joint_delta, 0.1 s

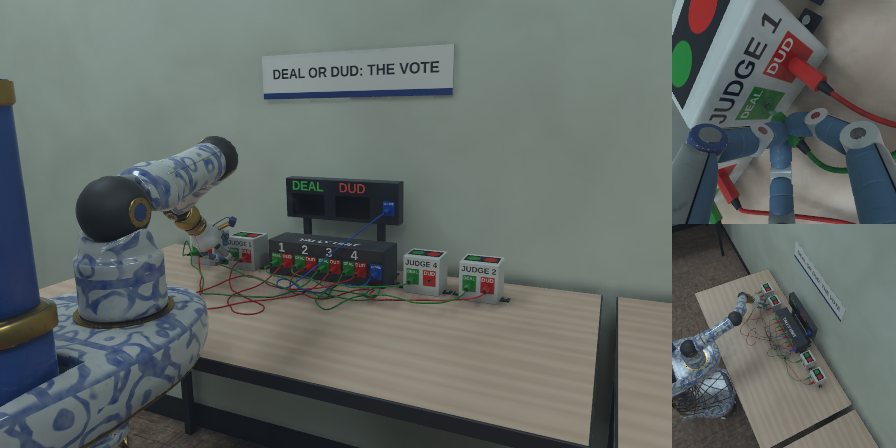R joints -4 78 54 73 63 -58 93, 710 285 49, 69 -8 -72, -72 -5 -69, 3, tips 0 -5 140, 11 3 144, -11 3 143. Torso joints 506. Base. Camera -574 -703 489, 88 43 -21, 43 -90 -2

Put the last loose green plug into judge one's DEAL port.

R524499509519483532532497t500502499i484495490m516495491 B500500500
